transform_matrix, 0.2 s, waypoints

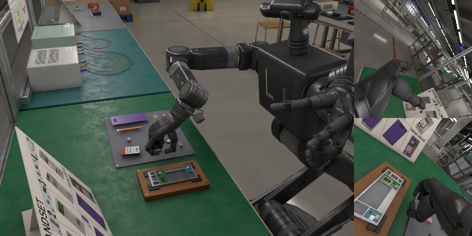R 539 43 42, 3 0 -100, 100 1 3, 7, tips 17 31 105, 18 63 106, 6 44 74, -10 40 65, -21 39 59. L 417 495 381, 99 -6 -15, -4 -99 11, 96, tips 15 12 123, 21 -106 124, 4 -106 125, -13 -107 122, -28 -104 102. Base. Camera 752 903 665, -26 -84 -48, -96 30 0
right matrix: -0.005 1.000 0.030 0.539 1.000 0.005 0.003 0.043 0.003 0.030 -1.000 0.042; gripper: 0.007; thumb: 0.017 0.031 0.105; index: 0.018 0.063 0.106; middle: 0.006 0.044 0.074; ring: -0.010 0.040 0.065; little: -0.021 0.039 0.059
left matrix: 0.152 -0.041 0.987 0.417 0.104 -0.993 -0.057 0.495 0.983 0.111 -0.147 0.381; gripper: 0.096; thumb: 0.015 0.012 0.123; index: 0.021 -0.106 0.124; middle: 0.004 -0.106 0.125; ring: -0.013 -0.107 0.122; little: -0.028 -0.104 0.102
base: 0.000 0.000 0.000

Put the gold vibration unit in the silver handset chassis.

right matrix: -0.005 1.000 0.026 0.486 1.000 0.005 0.000 -0.095 0.000 0.026 -1.000 0.038; gripper: 0.010; thumb: 0.017 0.029 0.106; index: 0.017 0.065 0.107; middle: 0.006 0.043 0.074; ring: -0.010 0.040 0.066
left matrix: 0.152 -0.040 0.988 0.417 0.104 -0.993 -0.056 0.495 0.983 0.111 -0.146 0.381
base: 0.000 0.001 0.001
